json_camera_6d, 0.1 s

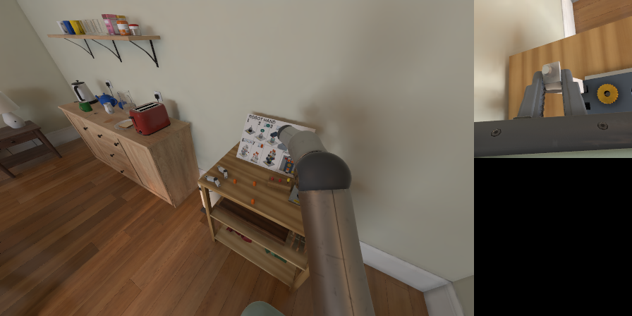R 370 29 727, 74 56 36, -46 82 -34, 17. Base. Camera 1486, 0 -78 -63
{"arm": {"position": [0.370, 0.029, 0.727], "rotation": [0.484, -0.087, -0.871, -0.460, 0.821, -0.337], "gripper": 0.017}, "base": [0.000, 0.000, 0.000]}

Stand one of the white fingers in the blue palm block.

{"arm": {"position": [0.370, 0.033, 0.730], "rotation": [0.483, -0.088, -0.871, -0.460, 0.822, -0.337], "gripper": 0.000}, "base": [0.000, 0.000, 0.000]}
